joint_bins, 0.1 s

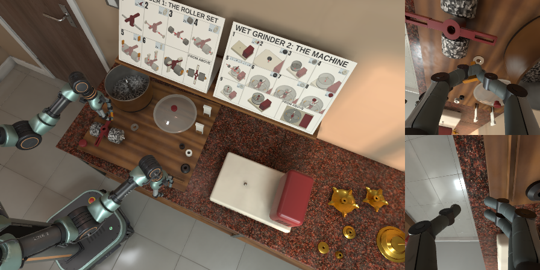R joints 29 0 72 -13 -102 -21, 565 -287 102, -3 -21 -98, 95 31 -10, 37, tips 0 -28 146, 12 27 147, -12 27 147. L joints 29 -4 84 11 -107 -133, 584 159 176, 11 -24 -97, 75 66 -8, 5, tips 0 14 145, 12 6 141, -12 -21 147. Torso joints 780. Base. Camera 549 -569 1300, 25 29 -92, 76 -65 0

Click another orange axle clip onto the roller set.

128 128 128 128 128 128 75 128 128 128 128 128 128 128 128 128 128 128 128 128 128 128 0 128 128 128 128 128 128 128 128 128 128 124 137 139
